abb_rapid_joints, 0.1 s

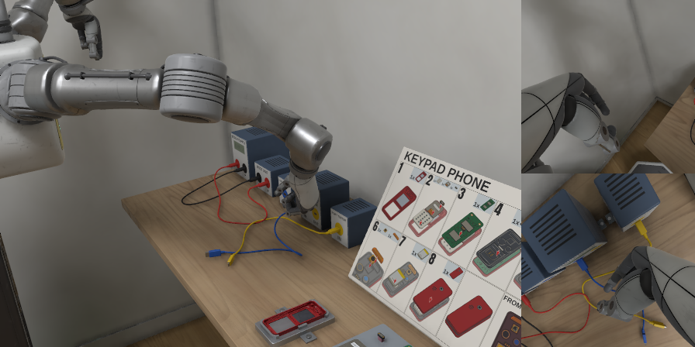R joints 71 77 -92 101 119 -49 87, 577 -324 102, -24 86 -46, 33 -38 -87, 8, tips 16 33 135, 16 68 136, 7 47 80, -11 43 71. L joints 136 53 -86 136 -54 101 -8, 288 128 432, 5 -7 -100, -35 -93 4, 10, tips 17 -32 122, 18 -69 123, 7 -47 80, -11 -43 71. Torso joints 763. Base. Camera 4 -1395 670, 40 83 -38, 88 -46 -8
T_ROB_R: MoveAbsJ [70.5,77.4,-91.7,100.6,119.2,-48.6,87.0], vmax, fine, tool0;
T_ROB_R: g_MoveTo 8.0;
T_ROB_R: Set_thumb [15.6,33.1,134.6];
T_ROB_R: Set_index [16.4,67.7,135.8];
T_ROB_R: Set_middle [6.9,46.9,80.0];
T_ROB_R: Set_ring [-10.9,43.3,71.1];
T_ROB_L: MoveAbsJ [135.9,52.9,-85.8,135.6,-54.5,101.4,-8.5], vmax, fine, tool0;
T_ROB_L: g_MoveTo 10.0;
T_ROB_L: Set_thumb [16.6,-32.0,122.5];
T_ROB_L: Set_index [18.1,-69.1,123.4];
T_ROB_L: Set_middle [7.1,-47.4,80.2];
T_ROB_L: Set_ring [-11.0,-43.5,71.0];
Set_torso [762.8];
Set_base [0.0,0.0,0.0];

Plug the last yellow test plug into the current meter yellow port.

T_ROB_R: MoveAbsJ [72.4,77.1,-92.7,100.9,118.2,-51.1,79.7], vmax, fine, tool0;
T_ROB_R: Set_thumb [15.8,32.9,134.7];
T_ROB_R: Set_index [16.1,67.9,135.8];
T_ROB_R: Set_middle [6.9,46.9,80.1];
T_ROB_R: Set_ring [-10.9,43.3,71.2];
T_ROB_L: MoveAbsJ [136.0,53.0,-85.7,135.5,-54.4,101.5,-8.6], vmax, fine, tool0;
T_ROB_L: g_MoveTo 9.9;
T_ROB_L: Set_thumb [16.7,-31.5,122.5];
T_ROB_L: Set_index [18.1,-68.9,123.3];
T_ROB_L: Set_middle [7.0,-47.5,80.3];
T_ROB_L: Set_ring [-11.0,-43.5,71.1];
Set_torso [761.8];
Set_base [0.1,0.0,0.0];
